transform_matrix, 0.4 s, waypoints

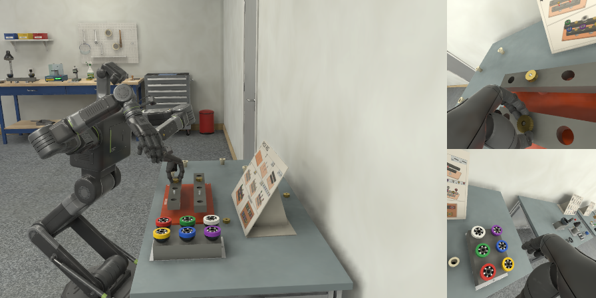R 474 -431 321, 0 0 -100, 88 -47 0, 96, tips 15 -12 123, 21 106 124, 4 106 125, -13 107 122, -28 104 102. L 396 -41 94, 0 0 -100, -50 -87 0, 25, tips 16 -27 124, 24 -67 126, 6 -68 125, -10 -40 66, -21 -39 60. Base. Camera 1093 -1653 706, -27 93 -26, 96 28 -1
right matrix: 0.471 0.882 -0.003 0.474 0.882 -0.471 0.004 -0.431 0.003 -0.005 -1.000 0.321; gripper: 0.096; thumb: 0.015 -0.012 0.123; index: 0.021 0.106 0.124; middle: 0.004 0.106 0.125; ring: -0.013 0.107 0.122; little: -0.028 0.104 0.102
left matrix: 0.866 -0.499 0.003 0.396 -0.499 -0.866 0.001 -0.041 0.002 -0.002 -1.000 0.094; gripper: 0.025; thumb: 0.016 -0.027 0.124; index: 0.024 -0.067 0.126; middle: 0.006 -0.068 0.125; ring: -0.010 -0.040 0.066; little: -0.021 -0.039 0.060
base: 0.000 0.000 0.000

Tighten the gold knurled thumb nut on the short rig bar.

right matrix: 0.471 0.882 -0.003 0.473 0.882 -0.471 0.003 -0.431 0.001 -0.004 -1.000 0.321
left matrix: 0.155 -0.988 -0.004 0.396 -0.988 -0.155 -0.006 -0.041 0.005 0.004 -1.000 0.093; gripper: 0.007; thumb: 0.018 -0.054 0.114; index: 0.022 -0.050 0.121; middle: 0.005 -0.054 0.120; ring: -0.010 -0.040 0.062; little: -0.020 -0.039 0.056
